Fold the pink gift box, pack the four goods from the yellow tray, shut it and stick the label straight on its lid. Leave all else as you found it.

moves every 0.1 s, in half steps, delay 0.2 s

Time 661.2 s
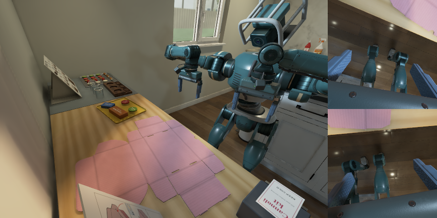C529 R536584435501600499431501573110e514540507 L582575368500600500431500572110e649533336

hold
R500496500 L500496500
R500484500e500484500 L500484500e500484500
R500468500e500468500 L500468500e500468500
R500454500e500456500 L500454500e500456500
R500446500e501452498 L500446500e499452502
R500450500e501454498 L500450500e499454502
R500456500e500458500 L500456500e500458500
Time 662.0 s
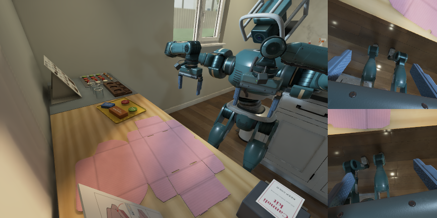C529 R536578435501600499431501573110e514534507 L582569368500600500431500572110e649528336

R500458500e500458500 L500458500e500458500
R500458500e500458500 L500458500e500458500
R500460500e500458500 L500460500e500458500
R500460500e500458500 L500460500e500458500
R500460500e500458500 L500460500e500458500
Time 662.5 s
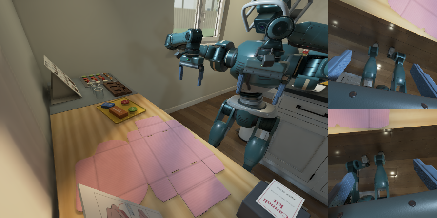C529 R536566435501600499431501573110e514523507 L582556368500600500431500572110e649516337

R500466500e500462500 L500466500e501462498
R500478500e499470502 L500478500e501470498
hold
hold
hold
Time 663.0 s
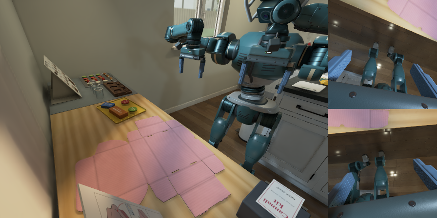C529 R536557435501600499431501573110e514513507 L582547368499600500431500572110e649506336

hold
hold
B501499500
B504495497
B509489494
B514483491
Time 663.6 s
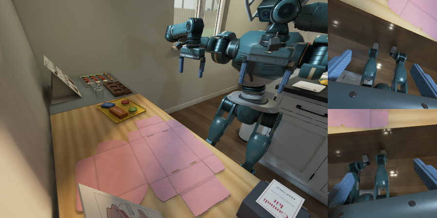C529 R536557435501600499431501573110e514513507 L582547368500600500431500572110e649506336

B520477488
B524471485
B527467482
B529464481
B530463481
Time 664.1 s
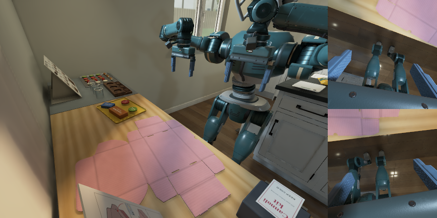C529 R523557440500600500434501575110e504512513 L567547372499600500433500574110e632506338

B530463481
B529465481
B527467482
B524471484
B520475487
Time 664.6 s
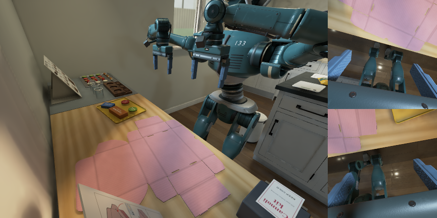C529 R497557452501600499439501579110e484512526 L537547380500600500439500579110e600506342

B516481489
B511487493
B505494496
hold
hold
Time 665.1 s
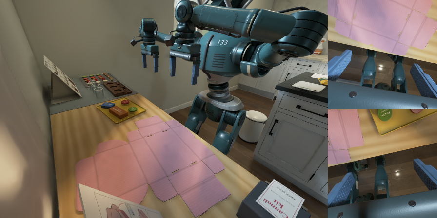C529 R482557460501600499443501582110e472513535 L518547387500600500442500582110e579506345

hold
hold
hold
R503500499
R506502496500500496500
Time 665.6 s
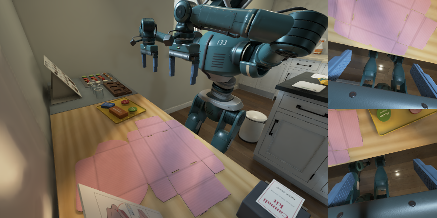C529 R482557461501600499443501582110e472513535 L518547387500600500442500582110e578506346

R514504490495502490500
R523506483494504483500
R532508478492506476500e498502495
R541508471490508469500e497502490
R548506463488512463500e497502490
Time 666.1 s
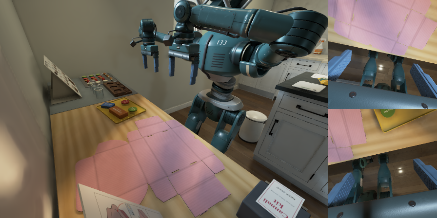C529 R484558459507600497445507583110e471513535 L518547387500600500442500582110e578506346

R553502456488514457500e495504490
R556494446486518452500e493508489
R557484440484524447500e493512489
R554476431484532441500e493514489
R547468420488540436500e492514486
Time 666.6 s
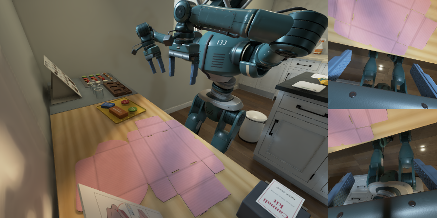C529 R497558449539591485461531587110e470514532 L518547387500600500442500582110e578506346

R540464410493550433500e492514482
R537466407502558437500
R535472408512564438500
R535476413522564436500
R530478415526564431500
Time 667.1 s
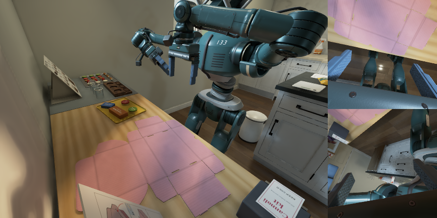C529 R509551428569558456519544588110e468517527 L518547387500600500442500582110e578506346

R525480417528564425500
R521484422533562418500e492520471
R527490427538558412500e491524460
R541502430543552407500e491528443
R554516437547548404500
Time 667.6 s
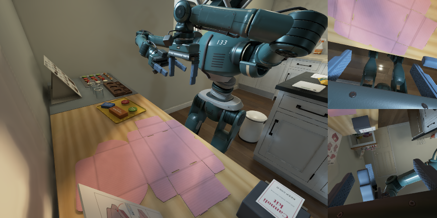C529 R516545406563529428577491564110e466521519 L518547387500600500442500582110e578506346

R552530442549546403500
R540548451552548408500
R525562456553550417500e505522429 Le499500502
R517576466552552424500e507520430
R514586475552554430500e511520431
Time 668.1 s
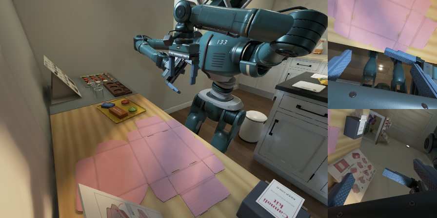C529 R526551390545518412552415509110e464527502 L518547387500600500442500582110e578506346

R514588490551554438500e513522437
R514592503548554446500e518520436
R513590516545552453500e517518444
R512586524541550460500e520522448
R513580533538550467500e522522448
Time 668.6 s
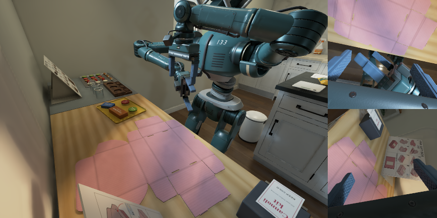C529 R530573386517541410487411457110e468533485 L518547387500600500442500582110e578505346

R511572538535546475500e522518453
R510562540531542480500e520512458
R508554541527538485500e520510463
R508544541523534489500e519510467
R507536539520530493500e517512472
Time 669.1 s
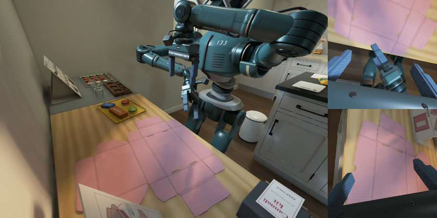C529 R533593395496566425443437447110e473538473 L518547387500600500442500582110e578506346

R504528534515526495500e515510476
R503520527511520498500e513510482
R503514520509514499500e509506486
R501510513507508498500e505502493
R500506506504504500500
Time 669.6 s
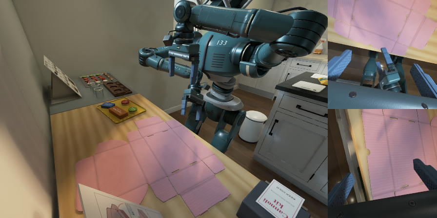C529 R535601404483577439427448455110e477541467 L518547387500600500442500582110e578506346

hold
hold
hold
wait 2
L500502506504498500500
L499504515509494499500
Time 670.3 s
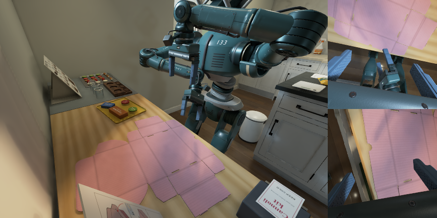C529 R535602406481579442425450457110e478541465 L518547387500600500442500582110e578506346

L496504526515490499500
L496506539523484500500e501506498
L495506552531478497500e503506497
L495502560538472495500e501508496
L490494571546466492500e502512494
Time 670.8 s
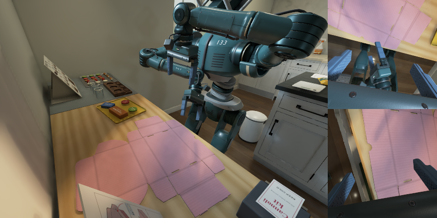C529 R535603406481579442425450456110e478541465 L517548394499599513435490575110e578507345

L487486579554458488500e502514494
L484476584560452482500e502518494
L479464584565446475500e502518494
L470450579570440467500e502520494
L459436570576436458500e503522493
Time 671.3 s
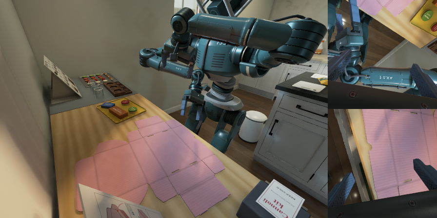C529 R535603406481579442425450456110e478541465 L514545413497583555412471538110e578510344

L445424556581432449500e503524493
L431416536585428440500e505522493
L419416510589426429500e505526493
L406422482594426420500e507528492
L394438452598428415500e505528493
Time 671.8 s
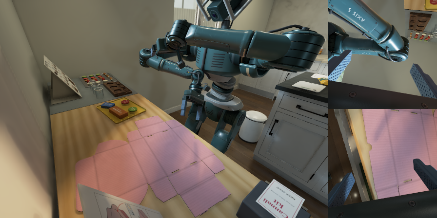C529 R535603406481579442425450456110e478541465 L500527428476535591405512471110e579515343

L386460423602428410500e505532493
L386490399606430405500e507528494
L396526380608432402500e507532494
L407562367610432400500e508528495
L427594364609430402500e508528495
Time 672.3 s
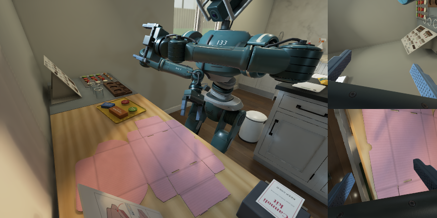C529 R535603406481579442425450456110e478541465 L473517410430494571474595482110e580521341

L451628368607430403500e506528496
Re500494500 L477646378603428408500e508528496
L505658395593430411500e506526496
L531658413582432418500e505522498
L550646429568434423500
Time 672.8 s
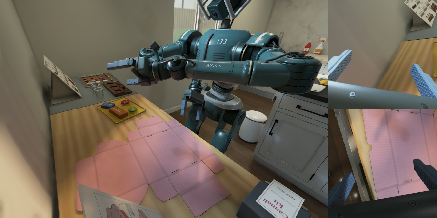C529 R535603406481579442425450456110e478541465 L460546378405524520531559574110e582528340

L562630442555438429500
L571610454542444435500
L572592463531450441500
L571572469522456446500
L568554472516462453500e497506501
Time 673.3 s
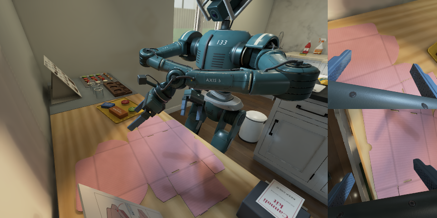C529 R535602406481579442425450456110e478541465 L475580362433574499497498600110e583532340

L562538476510468457500e495508502
L557530479506474462500
L549520482504478467500
L544514485502482473500
L537508488500486477500
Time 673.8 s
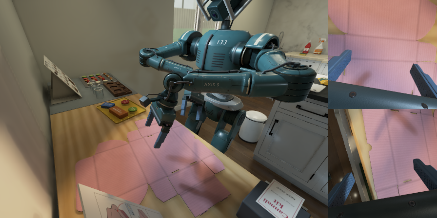C529 R535602406481579442425450456110e478541465 L491592355467594494464494593110e582533340

L529506492500490483500e497504501
L519502494500492487500
L512502496501496492500
L505500498
hold
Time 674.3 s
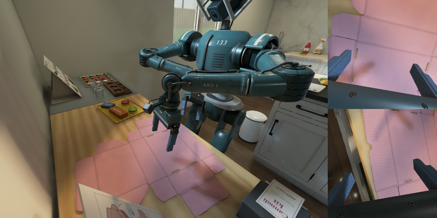C529 R535603406481579442425450456110e478541465 L499593353484598492454500589110e581533341

hold
hold
R504506501500500500494 L500518500500498500486
R505512504500500500488 L500536500500498500472
R507514505 L500548500
R506514502498500499494 L500546500500500500473
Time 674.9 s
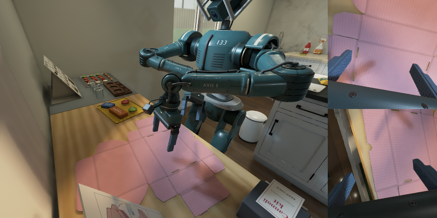C529 R535603406481579442425450456104e478541465 L500595353484598492453500588104e581534341

R506514502 L499546502
R505514504500500500494 L500546500498500499477
R505514504 L500546500
R506514502500502500494 L500544500499500502481
R507514503 L500546500
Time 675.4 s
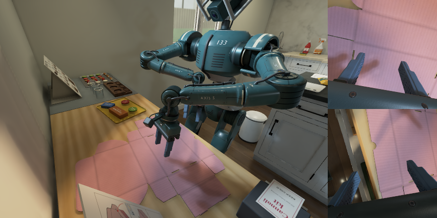C529 R537606407481579442425450457086e479544465 L500607353485599492453500588059e580539342

R507514503500500500494 L500544500
R507514505 L500538500
R505514504500500500494 L500532500
R505514504 L500528500
R506512502 L499524502e492502504
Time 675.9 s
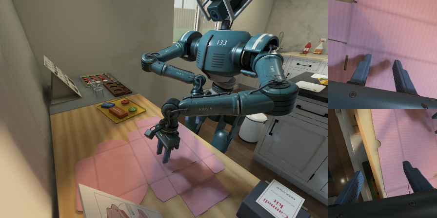C529 R538610408481579442425450457074e480548464 L500618353485598491453500588040e579545343

R504508501 L500518500e495500502
hold
hold
hold
hold
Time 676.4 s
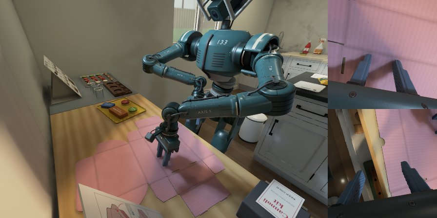C529 R540612408480579442425450457068e481549463 L500621353484598491453501588040e578545343

hold
R497500497
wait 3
L518516515501496498500
L536512530501492498500
L550512542503492499500
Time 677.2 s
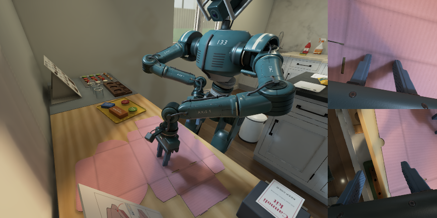C529 R539612408480579442425450457068e481549464 L500621353484598491453501588040e578545343

L553512541503492499500
L555512542501490496500
L552512539501490496500
L535514526503494497500
hold
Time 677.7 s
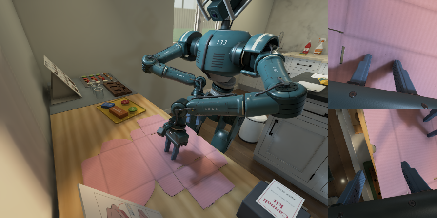C529 R539612408481579442425450457068e481549464 L509621361484598489447501585040e585546341

L509512505
L509512505
hold
R498504499
R496522500500498500500 L507516503
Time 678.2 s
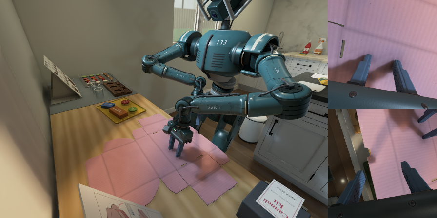C529 R539612408481579442425450457068e481549464 L513621364485598489445500583040e587546340

R491544501 L506520502
R489556502500496500500e501520509
R487554500
R483532494
R479512488
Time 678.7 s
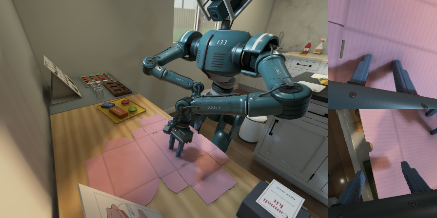C529 R537621408481579441426449456068e481553465 L513621364485598489445500583040e587546341

R478500485
R479498488501500498487
R489488494505500493500
R502478501509500486477
R502466501511500481500
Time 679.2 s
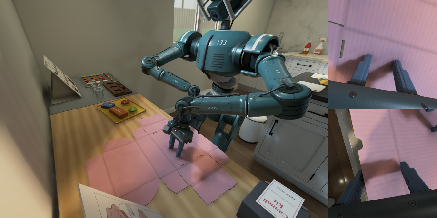C529 R533624406482579442425451456061e479553468 L513621364485598490445500583040e587546340

R494460498512500479485
R486456492514500475500e477446521
R478456485514500473489 L507520503
R471462481515500471500
R464472476515500471487
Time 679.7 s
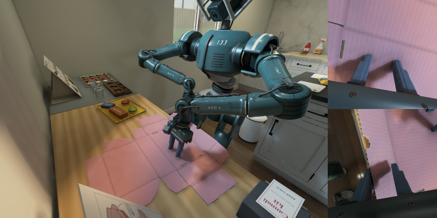C529 R533615406498588452418471450030e475544471 L513621364485598489444500583040e587546341

R463488469517502472500
R464504465514502473494
R480516473508502484500
R495520485503500493490
R502518494
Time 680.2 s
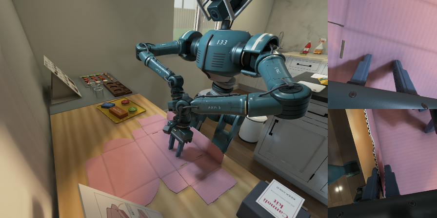C529 R526612401520591464414499449010e471535476 L513621364485598489444500583040e587546341

R500512496
R500512496
hold
hold
L513476499501500496492e509480493
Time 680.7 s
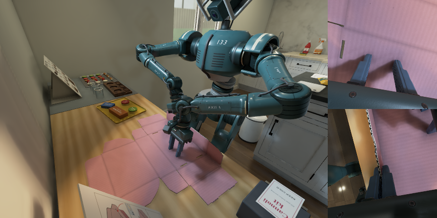C529 R526613400522591465415500448003e471537476 L513621364485598489444500583040e587546341

R500512496502502501500 L524436494503500497484e525460486
L538414484511502500500
R500512500 L562426483522504500485
L581444479532506499500
L587456479536506501494
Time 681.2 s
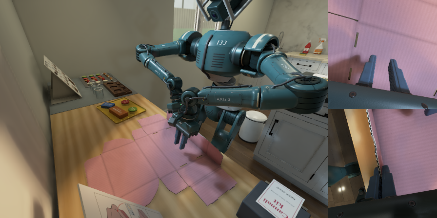C529 R526613400521591464414500448003e471537475 L519609363486599494445497584020e592540338

L593466480536506501500
L598472484533506502500
L600486489526504505497
L599502492519500507490
L583534491513500505500
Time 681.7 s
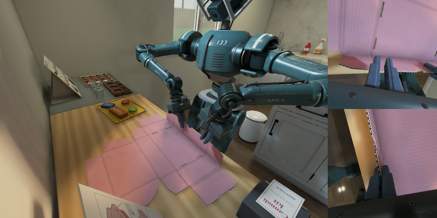C529 R526613400521591464414500448003e471537476 L543599358484596524450471582005e622536338

L557558485507500503500
L516566474504500501500
L477556466
L444534468
L427512479e426516476
